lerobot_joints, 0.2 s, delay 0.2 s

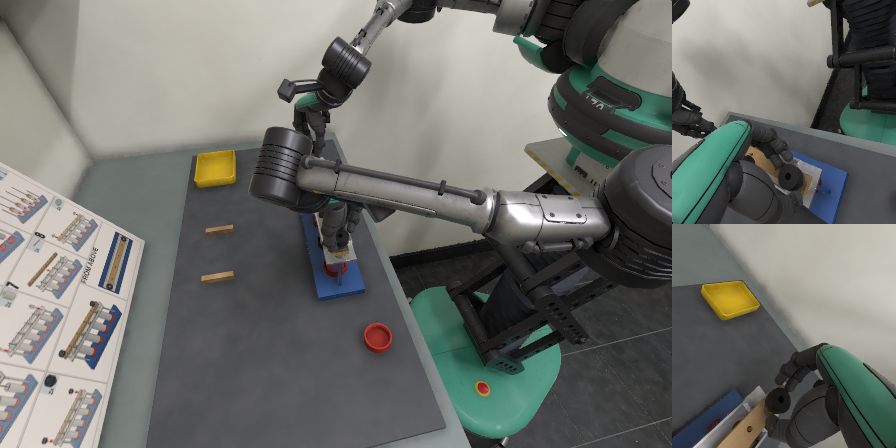R joints 98 39 -100 94 62 -103 122, 536 -227 163, 0 -1 -100, 36 -93 1, 35, tips 15 22 124, 24 72 125, 6 72 125, -10 40 66, -22 39 59. L joints 87 14 -80 45 117 -96 -97, 538 50 163, 0 -2 -100, 63 77 -1, 35, tips 15 -22 124, 24 -72 125, 6 -72 125, -10 -40 66, -21 -39 59. Torso joints 312. Base. Camera 619 401 551, -15 -69 -71, -98 21 0
{"right_j1.pos": 98.4, "right_j2.pos": 39.0, "right_j3.pos": -100.4, "right_j4.pos": 94.3, "right_j5.pos": 62.0, "right_j6.pos": -103.3, "right_j7.pos": 121.8, "right_grip.pos": 37, "right_thumb_x.pos": 15.1, "right_thumb_y.pos": 21.6, "right_thumb_z.pos": 124.2, "right_index_x.pos": 24.1, "right_index_y.pos": 71.9, "right_index_z.pos": 125.1, "right_middle_x.pos": 6.3, "right_middle_y.pos": 71.8, "right_middle_z.pos": 124.8, "right_ring_x.pos": -9.6, "right_ring_y.pos": 40.0, "right_ring_z.pos": 65.9, "right_little_x.pos": -21.7, "right_little_y.pos": 39.0, "right_little_z.pos": 59.2, "left_j1.pos": 87.0, "left_j2.pos": 14.2, "left_j3.pos": -80.3, "left_j4.pos": 45.0, "left_j5.pos": 117.3, "left_j6.pos": -95.9, "left_j7.pos": -96.8, "left_grip.pos": 37, "left_thumb_x.pos": 15.1, "left_thumb_y.pos": -21.8, "left_thumb_z.pos": 124.2, "left_index_x.pos": 23.6, "left_index_y.pos": -71.6, "left_index_z.pos": 125.2, "left_middle_x.pos": 5.8, "left_middle_y.pos": -72.3, "left_middle_z.pos": 125.1, "left_ring_x.pos": -9.9, "left_ring_y.pos": -40.2, "left_ring_z.pos": 65.8, "left_little_x.pos": -21.0, "left_little_y.pos": -39.0, "left_little_z.pos": 59.2, "t1.pos": 311.6, "forward.pos": 0.0, "left.pos": 0.0, "turn_left.pos": 0.0}

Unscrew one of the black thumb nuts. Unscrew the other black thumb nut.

{"right_j1.pos": 100.3, "right_j2.pos": 39.8, "right_j3.pos": -102.5, "right_j4.pos": 95.7, "right_j5.pos": 62.4, "right_j6.pos": -101.1, "right_j7.pos": 120.1, "right_grip.pos": 10, "right_thumb_x.pos": 16.1, "right_thumb_y.pos": 36.5, "right_thumb_z.pos": 121.6, "right_index_x.pos": 23.2, "right_index_y.pos": 63.5, "right_index_z.pos": 123.9, "right_middle_x.pos": 6.5, "right_middle_y.pos": 63.9, "right_middle_z.pos": 123.3, "right_ring_x.pos": -9.6, "right_ring_y.pos": 40.0, "right_ring_z.pos": 63.4, "right_little_x.pos": -20.7, "right_little_y.pos": 39.0, "right_little_z.pos": 57.2, "left_j1.pos": 86.8, "left_j2.pos": 15.8, "left_j3.pos": -80.1, "left_j4.pos": 47.6, "left_j5.pos": 117.3, "left_j6.pos": -94.0, "left_j7.pos": -93.6, "left_grip.pos": 11, "left_thumb_x.pos": 15.8, "left_thumb_y.pos": -34.8, "left_thumb_z.pos": 121.7, "left_index_x.pos": 23.3, "left_index_y.pos": -65.0, "left_index_z.pos": 124.0, "left_middle_x.pos": 5.8, "left_middle_y.pos": -65.6, "left_middle_z.pos": 123.8, "left_ring_x.pos": -9.9, "left_ring_y.pos": -40.2, "left_ring_z.pos": 63.3, "left_little_x.pos": -21.0, "left_little_y.pos": -39.0, "left_little_z.pos": 57.2, "t1.pos": 310.3, "forward.pos": 0.0, "left.pos": 0.0, "turn_left.pos": 0.0}
